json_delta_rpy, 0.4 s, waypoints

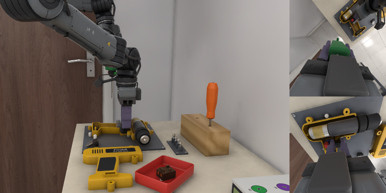R 224 -29 40, 0 0 -100, 0 -100 0, 21. L 197 172 240, 20 -26 -95, -76 -65 1, 46. Base. Camera 126 -878 297, 18 96 -19, 98 -18 2

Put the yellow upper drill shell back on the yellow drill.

{"right": {"position": {"x": 0.2, "y": -0.4, "z": 12.9}, "grip": 0.33}, "left": {"position": {"x": -0.2, "y": 0.2, "z": 0.8}, "rotation": {"roll": -0.1, "pitch": -0.1, "yaw": -0.1}, "grip": 0.39}, "base": {"forward": -0.1, "left": 0.0, "turn_left": 0.0}}
